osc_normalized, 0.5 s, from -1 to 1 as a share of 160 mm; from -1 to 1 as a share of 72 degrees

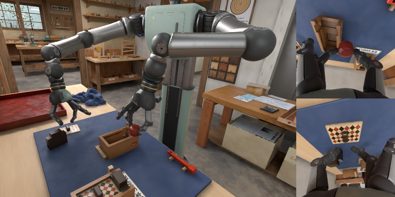R 630 -219 73, 10 36 -93, -93 36 4, 28, tips 0 -24 145, 23 101 130, 0 22 147, -23 101 131. L 553 129 137, 28 -14 -95, 23 97 -7, 37, tips 0 29 145, 23 -84 143, 0 -26 146, -23 -85 142. Base. Camera 967 451 460, -78 -51 -37, -56 82 5

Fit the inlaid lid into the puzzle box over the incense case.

[0.000, -0.002, 0.000, 0.000, 0.000, 0.000, 0.56, 0.000, 0.000, 0.000, 0.000, 0.000, 0.000, 0.000, 0.000, 0.000, 0.000, 0.000, 0.000, 0.090, -0.312, -0.041, -0.055, -0.006, 0.585, 0.64, 0.000, 0.000, 0.000, 0.000, 0.030, 0.014, 0.000, 0.000, 0.000, 0.000, 0.029, 0.012, 0.000, 0.000, 0.000]
